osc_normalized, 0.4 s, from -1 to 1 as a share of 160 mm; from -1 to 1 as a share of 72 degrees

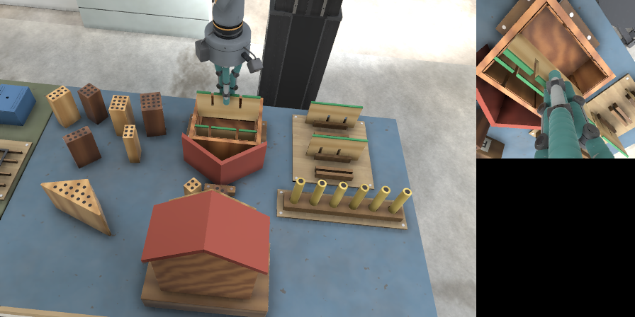R 485 -236 961, 0 3 -100, -100 1 0, 10. Base. Camera 1177 -196 1666, -58 0 -81, -8 100 6

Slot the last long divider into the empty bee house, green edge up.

[-0.001, 0.007, -0.275, -0.006, 0.003, 0.001, 1.00, 0.000, 0.000, 0.000]
